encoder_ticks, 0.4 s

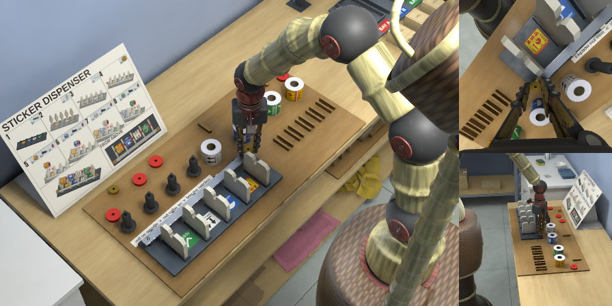R joints 12 14 37 95 0 34 37, 547 -109 73, 0 0 -100, 76 65 0, 26. Torso joints 249. Base. Camera -102 821 1492, 38 -49 -79, -80 -60 -1
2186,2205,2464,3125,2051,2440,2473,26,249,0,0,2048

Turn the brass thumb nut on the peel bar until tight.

2185,2208,2464,3122,2047,2444,3019,21,249,0,0,2048
